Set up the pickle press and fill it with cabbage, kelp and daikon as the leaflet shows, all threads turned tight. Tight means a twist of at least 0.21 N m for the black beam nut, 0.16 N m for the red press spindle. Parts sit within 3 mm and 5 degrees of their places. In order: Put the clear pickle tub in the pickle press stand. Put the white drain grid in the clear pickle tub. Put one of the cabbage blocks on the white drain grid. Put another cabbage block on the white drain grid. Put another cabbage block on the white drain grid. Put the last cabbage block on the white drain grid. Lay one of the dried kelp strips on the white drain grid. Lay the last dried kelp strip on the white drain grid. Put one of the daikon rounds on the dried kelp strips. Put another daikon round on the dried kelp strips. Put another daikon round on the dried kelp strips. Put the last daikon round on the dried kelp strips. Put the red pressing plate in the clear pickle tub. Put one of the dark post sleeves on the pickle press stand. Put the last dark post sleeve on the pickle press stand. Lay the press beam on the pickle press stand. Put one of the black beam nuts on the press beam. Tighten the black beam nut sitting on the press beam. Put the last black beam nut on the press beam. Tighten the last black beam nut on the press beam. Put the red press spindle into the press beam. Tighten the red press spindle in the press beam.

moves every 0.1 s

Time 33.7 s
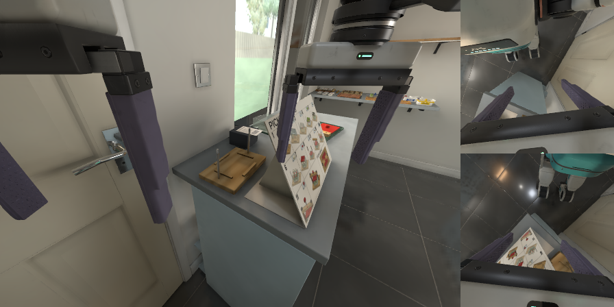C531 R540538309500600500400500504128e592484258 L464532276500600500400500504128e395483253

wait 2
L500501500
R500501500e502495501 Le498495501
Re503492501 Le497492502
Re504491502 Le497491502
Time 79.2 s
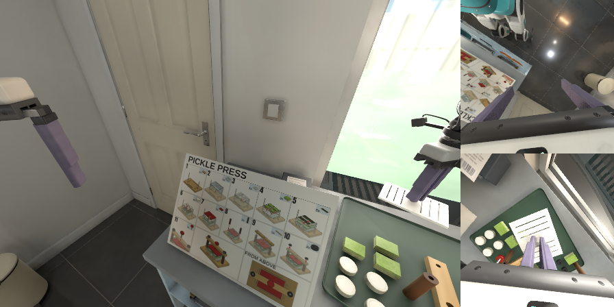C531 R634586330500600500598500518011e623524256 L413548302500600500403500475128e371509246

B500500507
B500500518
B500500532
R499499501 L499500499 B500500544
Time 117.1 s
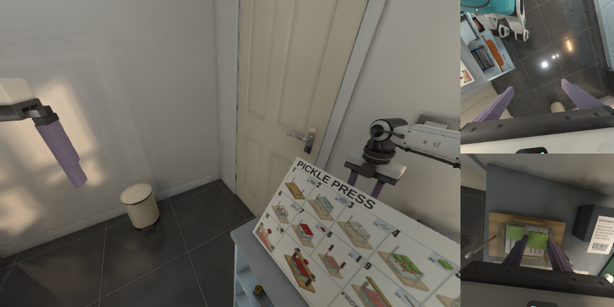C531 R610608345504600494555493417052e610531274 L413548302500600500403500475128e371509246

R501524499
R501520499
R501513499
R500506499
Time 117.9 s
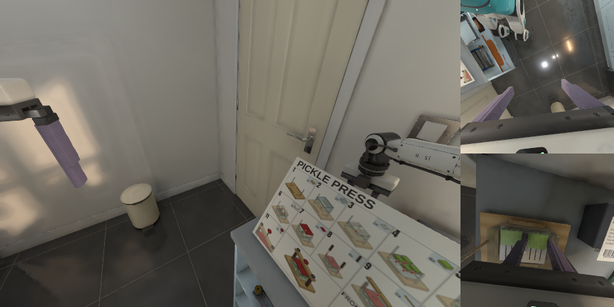C531 R610617344504600494555493417056e610535275 L413548302500600500403500475128e371509246

hold
hold
hold
R500499500498500499500
R500498500496500498500
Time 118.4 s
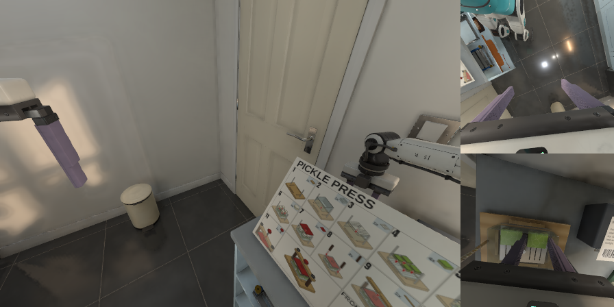C531 R610617345505600492555491417056e608535277 L413548302500600500403500475128e371509246

R500498500496500497500
R500497500496500497500
R500497499497500498500
R499498500498500498500
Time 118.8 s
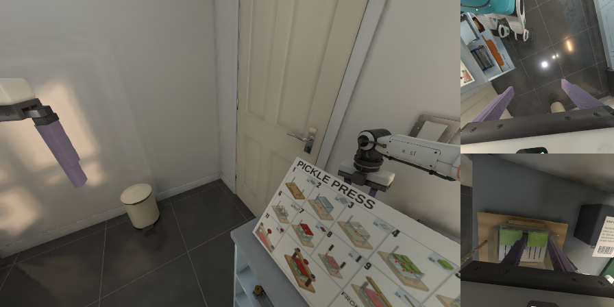C531 R610616344508599487554485417056e605535279 L413548302500600500403500475128e371509246

hold
hold
hold
R501500500500500500495
hold
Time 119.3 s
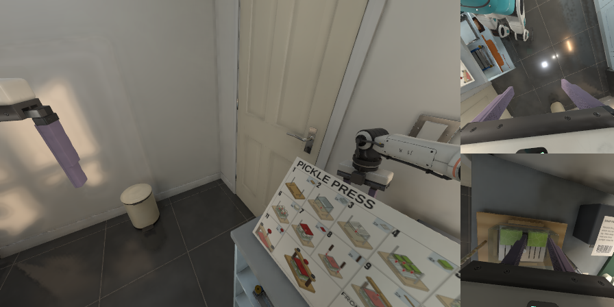C531 R610615344509599486554483417056e604535280 L413548302500600500403500475128e371509246

hold
hold
hold
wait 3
R499492501
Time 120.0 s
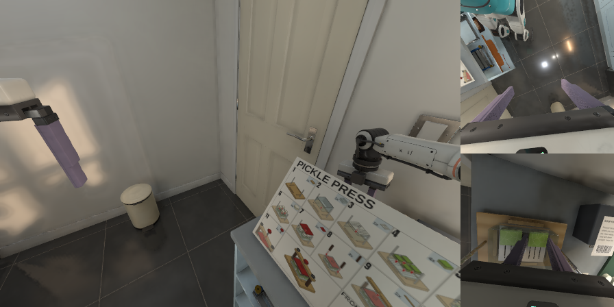C531 R610615344509599486554483417051e604536280 L413548302500600500403500475128e371509246

R498482502
R497472504
R497467504
R497466501500497501500
